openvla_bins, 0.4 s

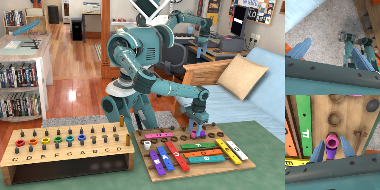R 260 182 1235, -6 91 40, -53 -37 76, 43. L 402 -278 1678, -6 91 41, -51 32 -80, 110. Base. Camera 704, 6 -91 -41

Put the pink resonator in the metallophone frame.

128 129 128 128 128 128 56 128 128 128 128 128 128 255 128 128 128
